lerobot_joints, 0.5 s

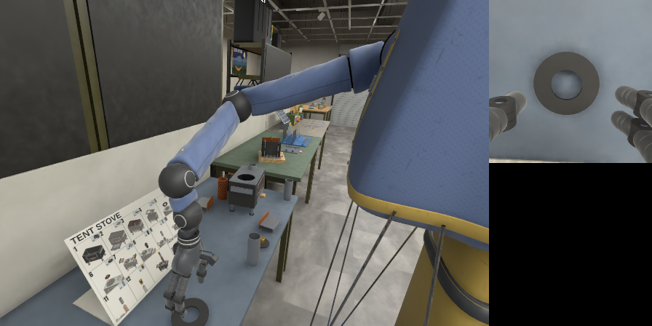R joints 72 -4 -111 90 -70 -18 91, 532 242 116, 0 1 -100, -6 100 1, 95, tips 0 -60 177, 15 58 178, -15 58 178. Torso joints 896. Base. Camera 182 664 721, 39 -85 -34, -90 -43 5
{"j1.pos": 72.1, "j2.pos": -4.1, "j3.pos": -110.9, "j4.pos": 90.5, "j5.pos": -69.8, "j6.pos": -18.4, "j7.pos": 91.2, "grip.pos": 62, "thumb_x.pos": 0.0, "thumb_y.pos": -59.6, "thumb_z.pos": 176.9, "index_x.pos": 15.2, "index_y.pos": 57.9, "index_z.pos": 178.3, "middle_x.pos": -15.2, "middle_y.pos": 57.7, "middle_z.pos": 178.3, "t1.pos": 895.8, "forward.pos": 0.0, "left.pos": 0.0, "turn_left.pos": 0.0}

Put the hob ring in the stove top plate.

{"j1.pos": 70.1, "j2.pos": -4.1, "j3.pos": -112.1, "j4.pos": 87.3, "j5.pos": -67.5, "j6.pos": -19.3, "j7.pos": 88.1, "grip.pos": 63, "thumb_x.pos": 0.0, "thumb_y.pos": -59.8, "thumb_z.pos": 176.9, "index_x.pos": 15.2, "index_y.pos": 58.2, "index_z.pos": 178.3, "middle_x.pos": -15.2, "middle_y.pos": 57.9, "middle_z.pos": 178.3, "t1.pos": 895.6, "forward.pos": 0.1, "left.pos": 0.0, "turn_left.pos": 0.0}
